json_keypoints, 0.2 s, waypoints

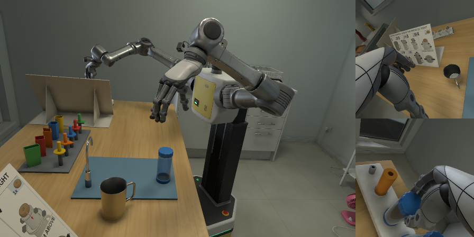R 696 -482 171, 0 0 -100, 24 -97 0, 48, tips 13 18 134, 26 83 136, 6 82 135, -11 47 60. L 609 571 366, 0 0 -100, -91 -42 0, 104, tips 9 10 133, 25 -112 135, 6 -113 135, -11 -113 131. Base. Camera 882 1124 601, -44 -81 -39, -90 43 10
{"right": {"points": [695.7, -481.9, 290.7, 687.9, -448.5, 170.8, 704.6, -514.5, 170.7], "thumb": [13.3, 18.2, 134.1], "index": [25.7, 83.1, 135.5], "middle": [6.3, 81.9, 135.0], "ring": [-10.8, 46.9, 60.2]}, "left": {"points": [609.0, 571.3, 485.8, 553.0, 544.9, 365.8, 665.1, 597.2, 365.8], "thumb": [8.8, 10.0, 133.1], "index": [24.9, -112.4, 134.9], "middle": [6.5, -112.6, 135.3], "ring": [-11.3, -113.1, 131.3]}, "base": [0.0, 0.0, 0.000]}

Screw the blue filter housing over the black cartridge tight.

{"right": {"points": [696.9, -481.4, 291.0, 693.1, -454.7, 171.0, 701.7, -507.6, 170.9], "thumb": [14.3, 35.7, 131.0], "index": [24.6, 74.1, 134.3], "middle": [6.7, 74.7, 133.2], "ring": [-10.7, 46.3, 60.5]}, "left": {"points": [609.1, 571.1, 485.8, 553.0, 544.8, 365.9, 665.1, 597.1, 365.8]}}
